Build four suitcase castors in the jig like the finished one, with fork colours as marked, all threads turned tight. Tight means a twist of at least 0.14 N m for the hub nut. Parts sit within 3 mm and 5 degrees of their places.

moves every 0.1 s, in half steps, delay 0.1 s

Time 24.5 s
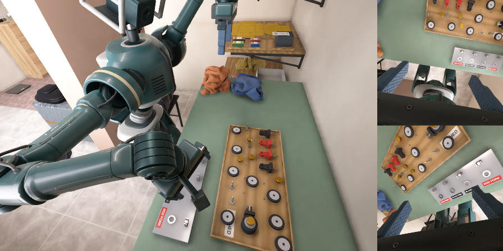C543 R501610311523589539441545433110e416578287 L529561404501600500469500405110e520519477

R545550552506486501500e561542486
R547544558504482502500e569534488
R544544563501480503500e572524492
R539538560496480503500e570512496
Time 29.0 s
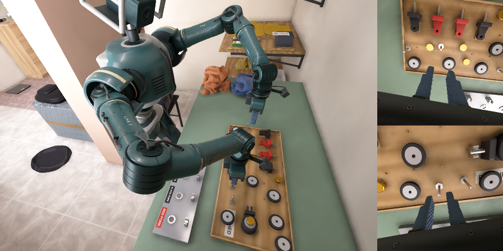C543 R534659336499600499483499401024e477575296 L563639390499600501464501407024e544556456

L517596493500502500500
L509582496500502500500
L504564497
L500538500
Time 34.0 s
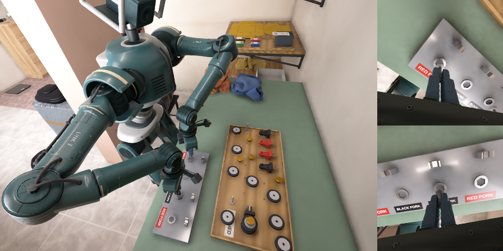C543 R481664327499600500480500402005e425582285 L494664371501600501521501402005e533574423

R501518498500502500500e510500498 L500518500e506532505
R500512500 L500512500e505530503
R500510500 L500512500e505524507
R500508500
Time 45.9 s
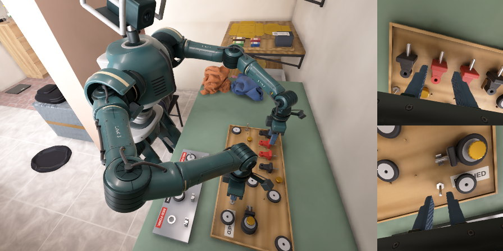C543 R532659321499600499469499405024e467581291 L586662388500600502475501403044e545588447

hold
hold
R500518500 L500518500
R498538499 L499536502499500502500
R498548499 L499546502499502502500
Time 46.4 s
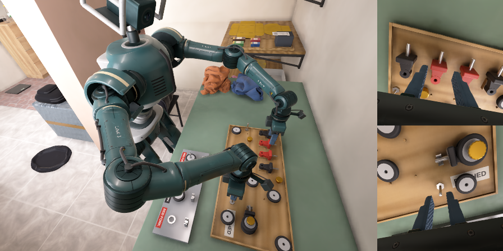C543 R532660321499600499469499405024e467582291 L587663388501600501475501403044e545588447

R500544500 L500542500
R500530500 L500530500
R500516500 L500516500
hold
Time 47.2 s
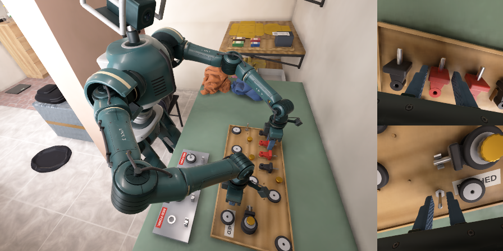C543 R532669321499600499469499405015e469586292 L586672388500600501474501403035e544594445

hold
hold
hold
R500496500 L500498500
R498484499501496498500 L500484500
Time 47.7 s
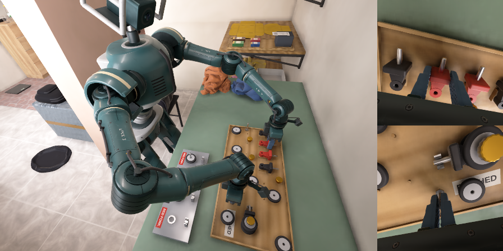C543 R532669321499600499469499405005e469586292 L586672388500600501474501403033e544594445

R490468497501494498500 L500466500
R468450492500494500500 L494438499
R443440484500494500500 L481422497
R417446477500492500500e414472471 L447430489e514442530
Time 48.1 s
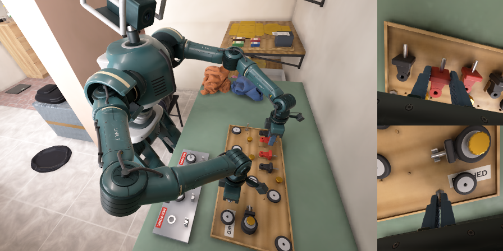C543 R528662320500600499473499404005e465583290 L586663388500600501474501403033e545590447

R401460474499492502500 L415454481
R393476472499492502500 L397476476
R390488468501494503500 L395486477
R389498470502494501500 L393490476500498500500
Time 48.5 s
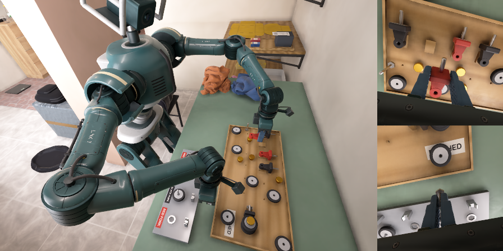C543 R507654314500600499478499402005e444580285 L568655384500600501474501403033e547580452

R389504470500492500500 L393492476
R391516471500492500500 L391496475
R399526473499494502500 L391498475
R423534478499494502500 L392500474e488486462
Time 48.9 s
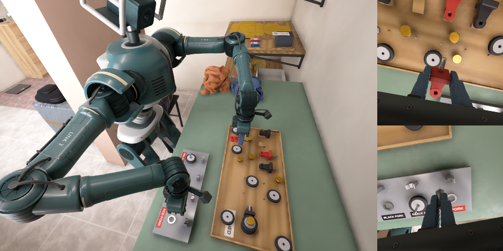C543 R482657307500600499484499401005e412583288 L543653378501600501475501403033e546576449

R451534486499492502500 L394500474
R476524494 L393502476
L393504476
L393508476
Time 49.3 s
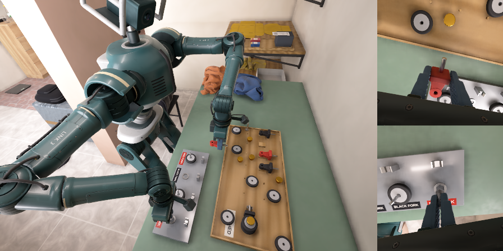C543 R475662305499600499487499401005e406583290 L524654374501600501475501403033e544574442

L396510475
L413512480
L439514487
L470510493
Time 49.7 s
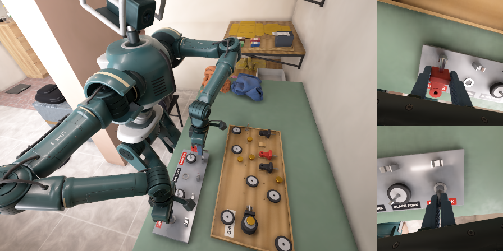C543 R475662305499600499487499401005e406583290 L504656369501600501475501403033e538575431

L490504497
hold
hold
R501514498503502499500 L499510502
R499526497 L501520503
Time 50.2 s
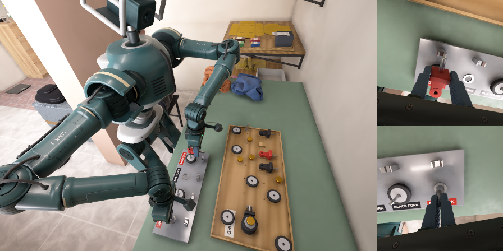C543 R475662306499600499487499401005e406583290 L502657369501600500475501403033e537576429

R498526499 L499524502502500501500
R500518500 L500522500
R500512500 L500526500
R500510500 L502532501
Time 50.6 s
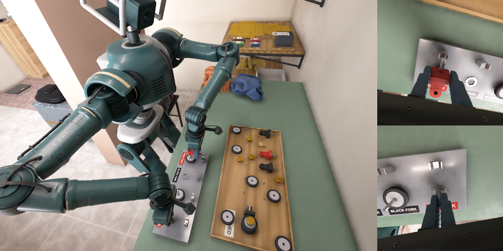C543 R475667305500600500486500401005e407583290 L502661369501600501475501403033e537579428

R500506500 L499532502
L500528500
L500520500
L500512500
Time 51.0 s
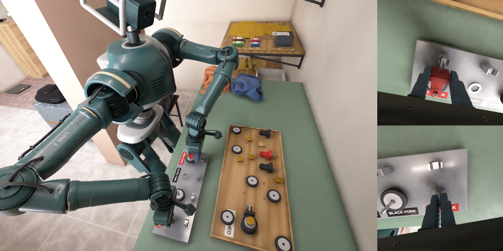C543 R475668305499600500486500401005e408583289 L502668369501600501475501403033e536582427

hold
L500502500
hold
hold
R500500500500500500515 L500502500500500500510
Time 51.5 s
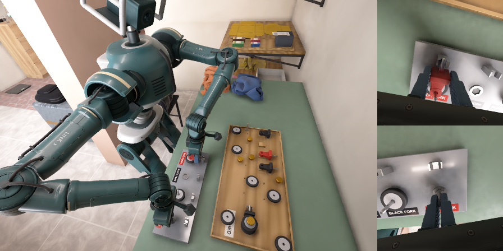C543 R475668305500600500486500401005e408583289 L502669369501600501475501403033e536583427

hold
hold
hold
L500488500
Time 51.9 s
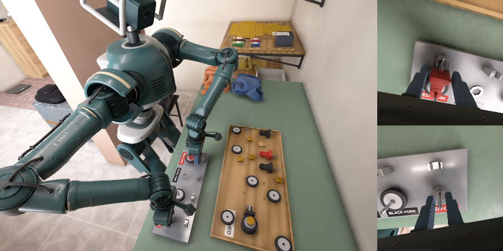C543 R475668305500600500486500401020e408583289 L502669369501600501475501403043e536583427

L500468500
R500490500 L501446507500504500500
R500468500500502500500 L503432520500512500500
R512448504500504500540 L507432539500520500500
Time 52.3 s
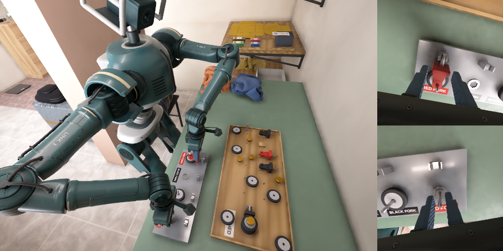C543 R475665305500600500486500401020e407583290 L502660371501600501472501404043e538577430

R531434514500504500540 L510444559500524500500
R557442525500502500540 L512462573500524500500e526458563
R581462535500502500540 L513476583502522501500
R595482542500504500540 L514488586502522501500
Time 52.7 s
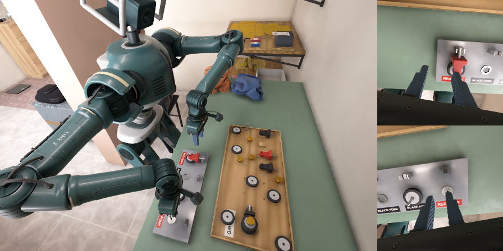C543 R486654310500600500483500401030e416582287 L504650385501600501456501410043e543569442

R599492544500504500500 L514498586502522501500
R599496544500504500500 L512504578500522500500
R599500544 L509512565500522500500
R601502545500502500500e624476512 L507512544502518501500e505502530
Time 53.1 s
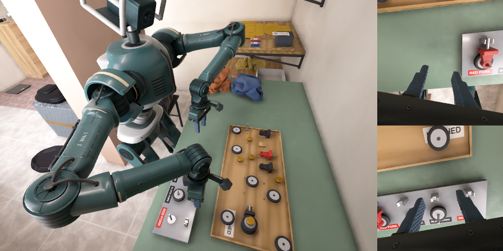C543 R504653318500600500481500402061e435582284 L506651400501600500444501417043e546567454

R601504545500504500500e620476521 L502508521502510501500
R600506542e611488528
R597510543501504498500e602504537
R599510544
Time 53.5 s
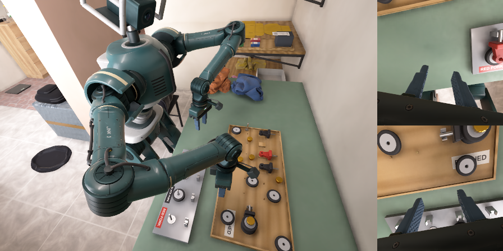C543 R527654328499600500478500402061e466579290 L507652404501600501438501421043e547568459

R597516543498504499500
R597518543
R593528541500502500500
R581534535501502498500
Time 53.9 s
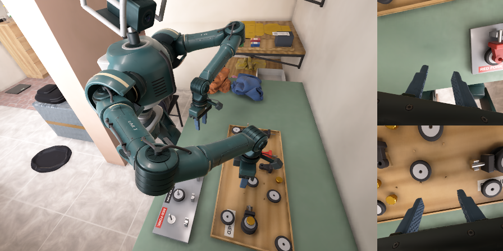C543 R545657337499600499477499403061e481581298 L507652404501600501438501421043e547568459

R557540525501504498500
R531532514
R513516505
R503504499
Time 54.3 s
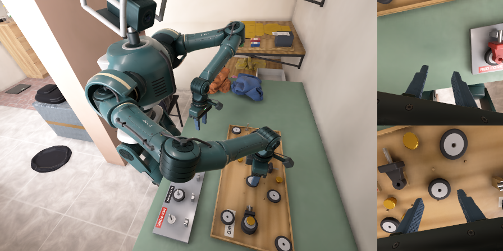C543 R556664342500600500475500403061e492586308 L507652404501600501438501421043e547568459

hold
hold
hold
R499520502 L521504498500484500500
R498540504498500499500 L545506496500468500494e503498520
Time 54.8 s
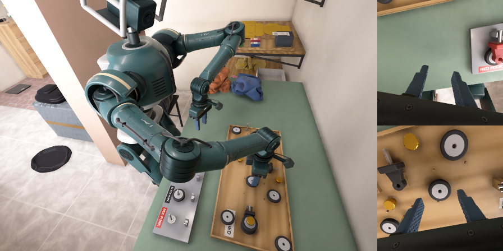C543 R556664341500600500475500403061e492587308 L507652404500600501439501421043e547568460

R498552504 L565508495500462500500
R500546500 L573510495500462500500
R498532499 L577512495500462500500
R500516500500500500474 L581512492501462498500
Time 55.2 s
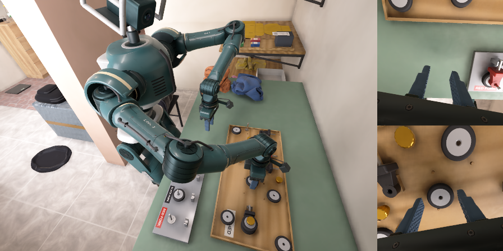C543 R556673342500600499475499403061e493591310 L519654403500600501459501409037e548569464

L581510492501462498500
L578512493500462500500
L578512493498462499500
L578514493499462497500
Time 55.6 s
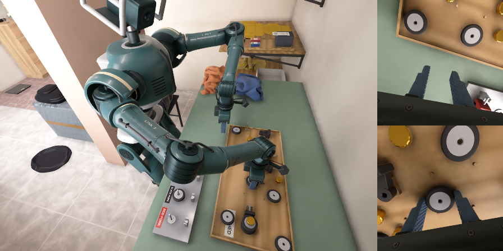C543 R555675342500600499475499403049e493592310 L537656401500600501489501401037e549572469

L578514493501462498500
R501496498 L578514493500462500500e501512494
R498484499 L579516491498462499500e501514489
R491468504 L576518492498462499500e501518485
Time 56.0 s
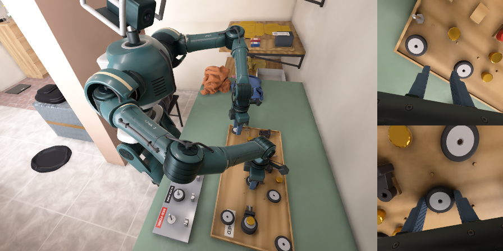C543 R556675342500600499475499403049e493592310 L551659400500600501514501401037e549575468

R473448513 L565522495501462498500e500518482
R452434523 L551522497501464498500
R429436533 L529514497501478498500
R415450539
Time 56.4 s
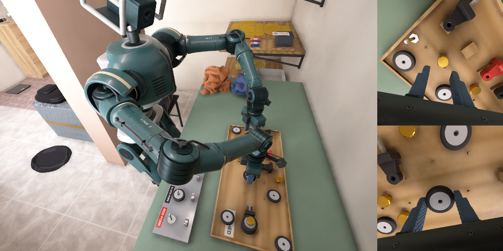C543 R550665344501600499475499403049e490586306 L565663399500600501540501408037e549578465

R406464544
R402472546 L500500500
R399482547
R397488546e481488488
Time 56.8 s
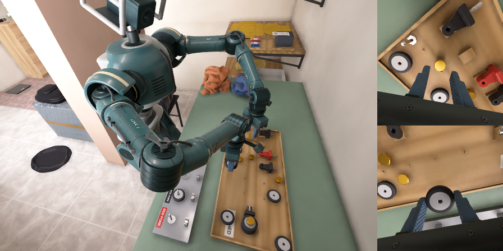C543 R532657353501600499475499403049e482580300 L566664399501600502543501410037e549579464

R397492548
R399496547
R399502547
R403508544
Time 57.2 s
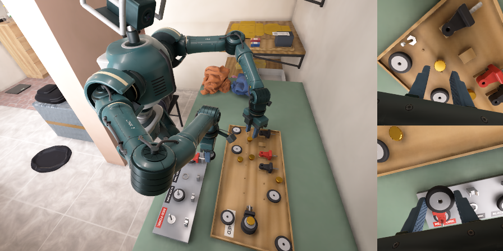C543 R511655362501600499475499403049e479579297 L566664399501600502543501410037e549579464

R420512537
R443514527
R470510514e510508507
Re506496505
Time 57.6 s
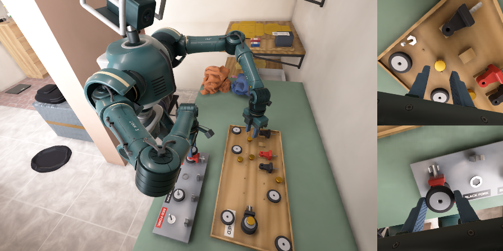C543 R493657371501600499475499403049e482583299 L566664399501600502543501410037e549579464

hold
hold
R500510500499500502500
R499518502
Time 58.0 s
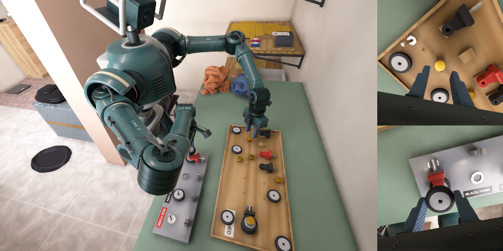C543 R493658371501600499475499403049e482583299 L566664399501600502543501410037e549579464

R499522502
R500520500
R500522500
R500522500
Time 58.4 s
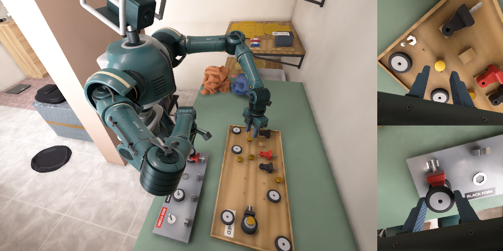C543 R493662371500600498475499403049e483585300 L566664399501600502543501410037e549579464

R500518500
R500512500
R500506500
hold
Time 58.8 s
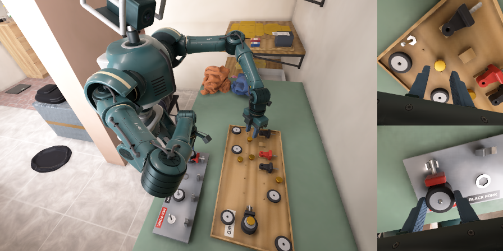C543 R493665371500600499475499403049e483587300 L566664399501600502543501410037e549579464

hold
R500500500500500500510
R500500500500500500509
hold
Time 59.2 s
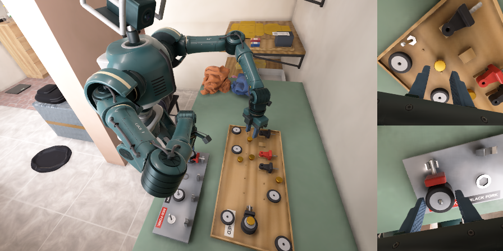C543 R493666371500600499475499403058e483587300 L566664399501600502543501410037e549579464

hold
R500490500
R500468500
R517452498500500500487
R545448492
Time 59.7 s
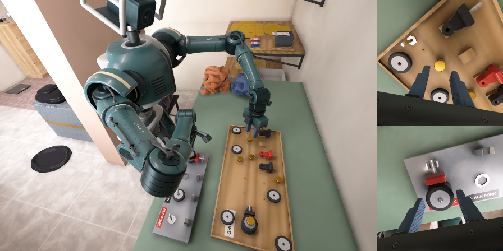C543 R493663371500600499475499403058e483586300 L566664399501600502543501410037e549579464

R573456486
R591472481
R598486481
R600494482
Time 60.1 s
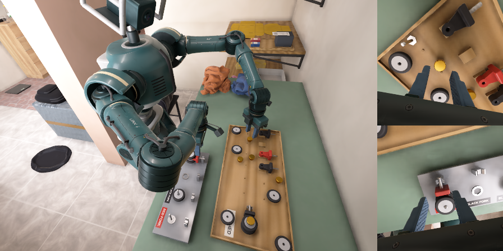C543 R508654368500600499475499403045e483579300 L566664399501600502543501410037e549579464

R602498481
R602500481e527496523
R600502480e529498526
R600502480e532504530
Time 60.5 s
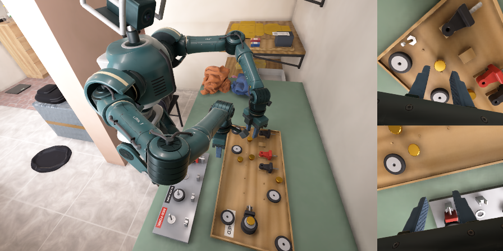C543 R527653364499600499475499403045e487579304 L566664399501600502543501410037e549579464

R600506482e535508536
R600508480
R600510480
R600512480
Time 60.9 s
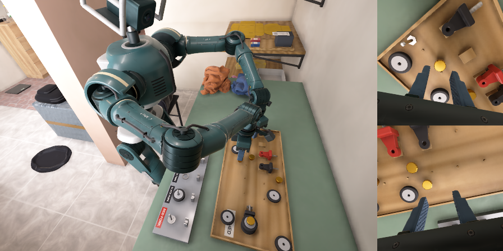C543 R547654360499600499475498403045e494580311 L566664399501600502543501410037e549579464

R600518482
R600522482
R587526484
R565532488
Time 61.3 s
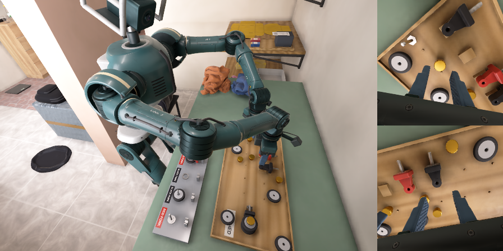C543 R571657356499600499475499403045e505587327 L566664399501600502543501410037e549579464

R538528492
R515516497
hold
hold
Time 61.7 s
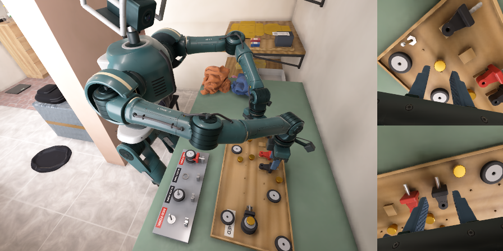C543 R577662355499600499475499403045e507590333 L566664399501600502543501410037e549579464

R501500498500502500500
hold
hold
hold
